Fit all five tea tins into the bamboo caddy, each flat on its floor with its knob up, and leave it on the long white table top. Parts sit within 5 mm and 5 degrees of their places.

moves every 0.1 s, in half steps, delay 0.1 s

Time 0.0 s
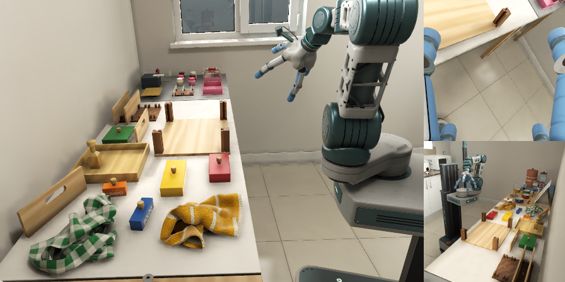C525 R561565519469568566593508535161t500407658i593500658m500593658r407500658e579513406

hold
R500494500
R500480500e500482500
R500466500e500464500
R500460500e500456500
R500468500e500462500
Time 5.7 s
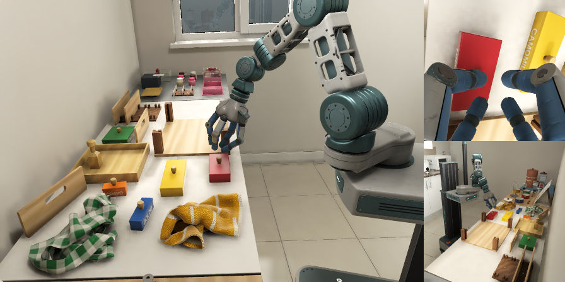C525 R504615487460591490420471553033t500474657i526500658m500526657r475500658e566509454

R499500503
R501498509
R501500513500498500500
R501506513
R501510509500498500500
R499508503
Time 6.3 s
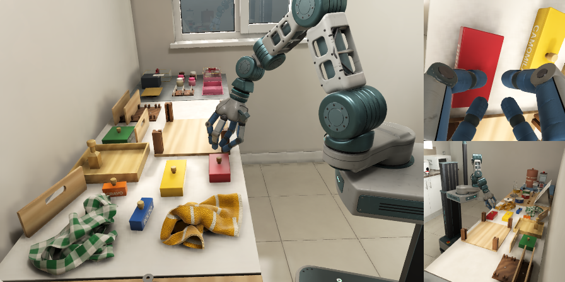C525 R505615490461591490420471552033t500474657i526500658m500526657r475500658e565510456

Re500510500
hold
hold
R500514500
R500528500
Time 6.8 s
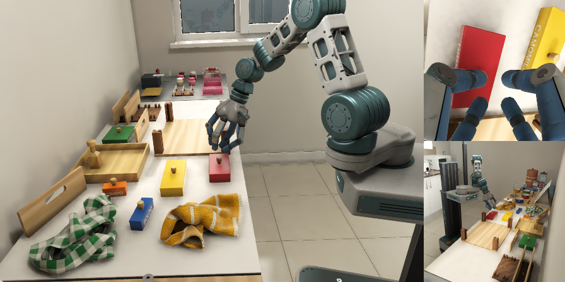C525 R504616490461591490419471551033t500474657i526500658m500526657r475500658e565512456

R500538500
R501542502
R501534502
R500524500
R499516498
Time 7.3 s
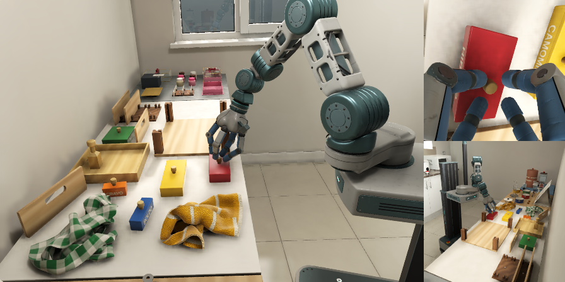C525 R505626490461591489419471551033t500474657i526500658m500526657r475500658e562515461

R500512500
R500506500
Rr499500500
R500504500t500505500i494500500m500495500r506500500
Rt500511500i488500500m500488500r511500500
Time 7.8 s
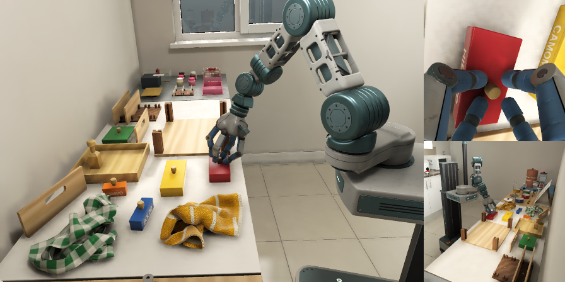C525 R504628490461591490419471551028t500477657i523500658m500524657r478500657e561516461

Rt500511500
Rt500504498i492500496m500493497r506500497
Rt500508495i484500491m500486492r515500492
Rt500514491i476500484m500477485r524500485
R500498500t500515491i475500484m500477485r525500484
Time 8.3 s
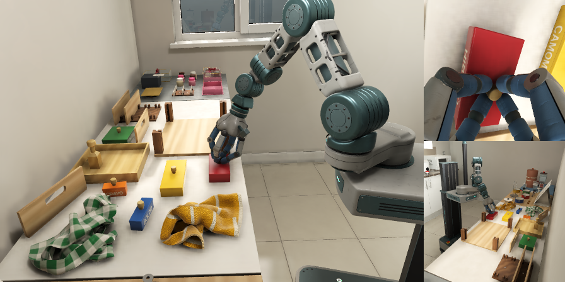C525 R504628490461591490419471551014t500484656i516500657m500516656r484500656e561516461

R500490500499500498500t500516491i474500484m500476485r526500484
R500482500501500497500i474500483m500476485r526500483
R500472500502500496500t500516491i473500483r527500483
R500464500501500494500i473500482m500475484r527500482
R500454500502500492500t500518489i471500480m500473482r529500480
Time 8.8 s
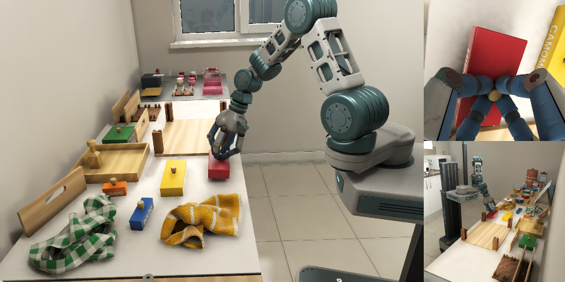C525 R505623490463593490418473551012t500484655i515500656m500515655r484500656e562513458

R498446501502500492500t500519488i469500478m500471480r532500477
R499440498500500493500
R498436501501500494500
R498434501
R500432500
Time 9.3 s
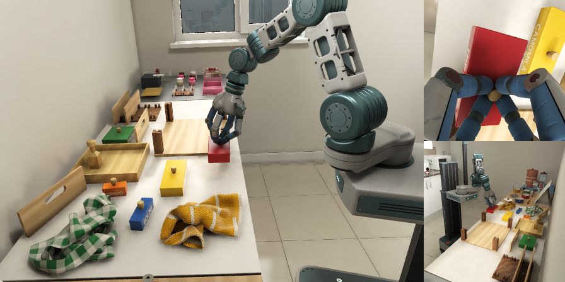C525 R504607490469595492417477551012t500485655i515500656m500515655r485500656e566508451

R500434500
R500438500
R498448501
R500462500
R500480500
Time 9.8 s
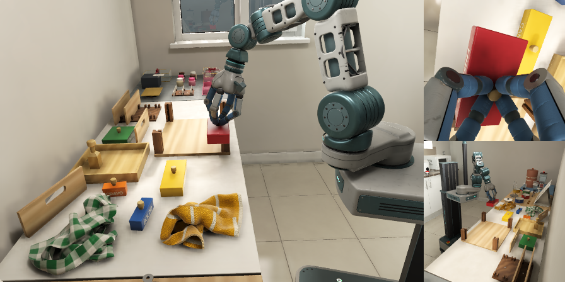C525 R504592490469595492417477551012t500485655i515500656m500515655r485500656e569505447

hold
R500500500
hold
hold
B501500496
B504500488
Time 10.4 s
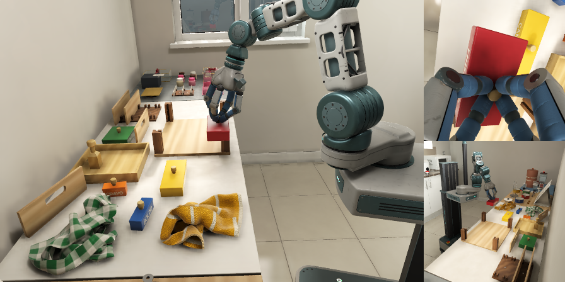C525 R504591490469595492417477551012t500485655i515500656m500515655r485500656e569505447

B507500479
R499500503 B509500471
B511500464
B513499457
R500500503t500518489i469499478m499471480r532499476 B516499450
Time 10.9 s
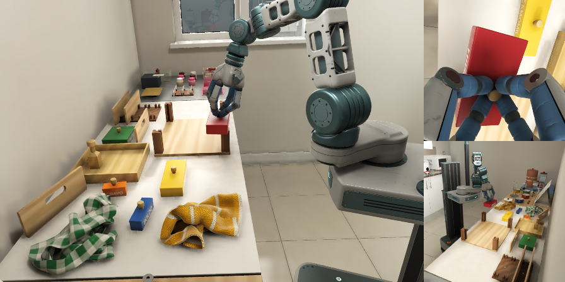C525 R506591507468595496424477561012t500485655i515500656m500515655r485500656e565505456

Ri469499478m499471480r532499476 B518499444
Ri469499478m499471480r532499476 B520499439
Ri469499478m499471480r532499476 B521499434
R501498501i469499478m499471480r532499476 B522498430
Ri469499478m499471480r532499476 B524498426
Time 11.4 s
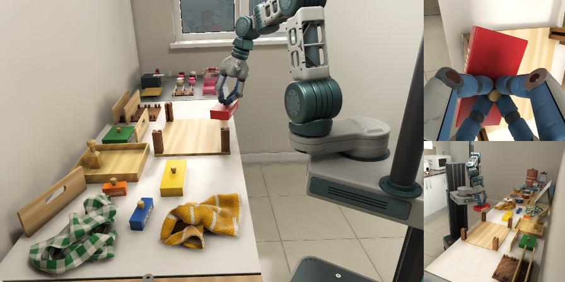C525 R515591541468595504441477577012t500485655i515500656m500515655r485500656e559505477

Ri469499478m499471480r532499476 B525498424
Ri469499478m499471480r532499476 B525498423
Ri469499478m499471480r532499476 B525498421
Ri469499478m499471480r532499476 B525498421
Ri469498478m499471480r532499476 B525498422
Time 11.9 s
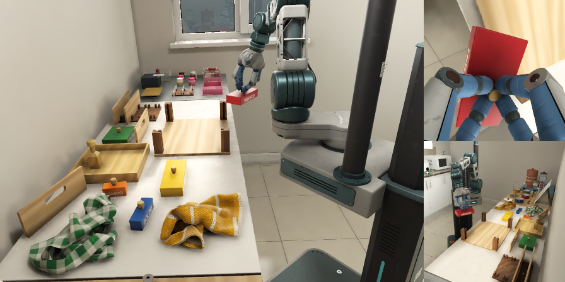C525 R537591578471595513467477592012t500485655i515500656m500515655r485500656e560505504

R502500501500502500500i469498478m499471480r532498476 B525498424
Ri469498478m499471480r532498476 B524498426
Ri469498478m499471480r532498476 B523498428
R500498498i469498478m499471480r532498476 B522498432
Ri469498478m499471480r532498476 B521498438
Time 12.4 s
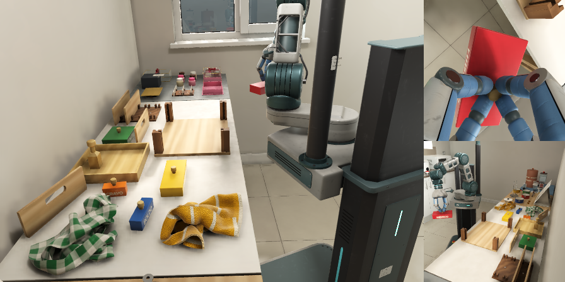C525 R567591606476595521496477597012t500485655i515500656m500515655r485500656e568505528

Ri469498478m499471480r532498476 B519499443
Ri469498478m499471480r532498476 B516499449
Ri469498478m499471480r533498476 B514499454
R498498498i469498478m499471480r533498476 B513499460
R498500500i469498479m499471481r533498476 B510499468
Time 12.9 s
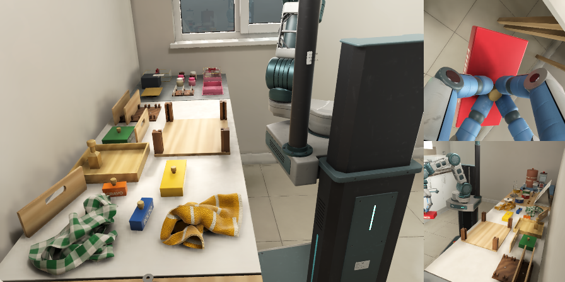C525 R591591619480595526515477596012t500485655i515500656m500515655r485500656e576505542

Ri469498479m499471481r533498476 B507499476
R500498498i469498479m499471481r533498476 B505499484
R498498498500498500500i469498479m499471481r533498476 B503499492
Ri469498479m499472481r533498476 B501499500
Ri469498479m499472481r533498476 B501499507
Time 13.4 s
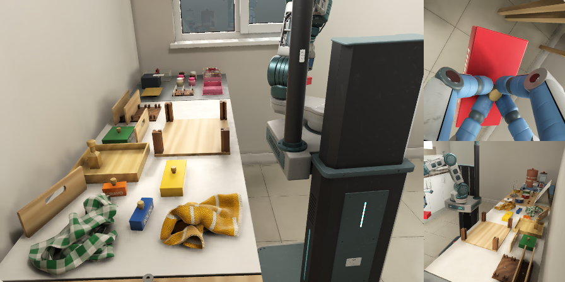C525 R597591621481595526519477596012t500485655i515500656m500515655r485500656e579505546

Ri469498479m499472481r533498476 B503499515
Ri469498479m499472481r533498476 B504499523
Ri469498479m499472481r533498476 B506499532
Ri469498479m499472481r533498476 B507500539
R498500500i469498479m499472481r533498476 B509500545
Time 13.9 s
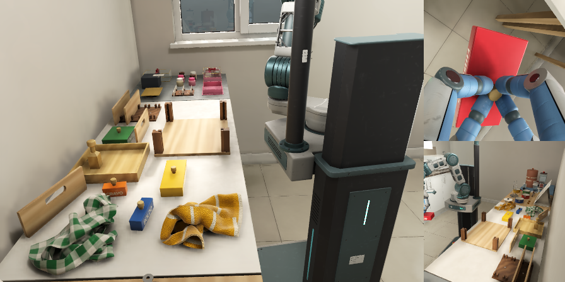C525 R584591623479595524510477597012t500485655i515500656m500515655r485500656e573505546

Ri469498479m499472481r533498476 B510500551
Ri469498479m499472481r533498476 B511500558
Ri469498479m499472481r533498476 B512500564
R498498500i469498479m499472481r533498476 B513500569
Ri469497479m499472481r533498475 B514500574
